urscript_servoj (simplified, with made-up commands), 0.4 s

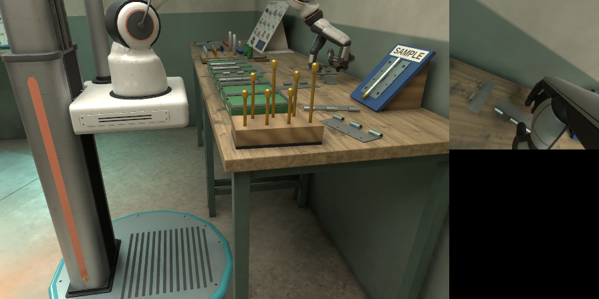R joints -23 34 92 -52 38 64, 732 222 854, -3 3 -100, 95 -32 -4, 28, tips 23 32 155, 24 101 156, 9 62 105, -14 57 94, -30 55 84. Torso joints 471. Base. Camera 165 -906 1118, 13 89 -43, 99 -16 -2
servoj([-0.3994, 0.5869, 1.6093, -0.9018, 0.6655, 1.1108])
rq_move(203)
set_thumb([0.023, 0.032, 0.155])
set_index([0.024, 0.101, 0.156])
set_middle([0.009, 0.062, 0.105])
set_ring([-0.014, 0.057, 0.094])
set_little([-0.030, 0.055, 0.084])
set_torso([0.471])
set_base([0.000, 0.000, 0.0000])

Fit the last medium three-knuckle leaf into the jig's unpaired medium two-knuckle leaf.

servoj([-0.4112, 0.6558, 1.5772, -0.9507, 0.6416, 1.2008])
set_middle([0.009, 0.062, 0.106])
set_little([-0.030, 0.056, 0.084])
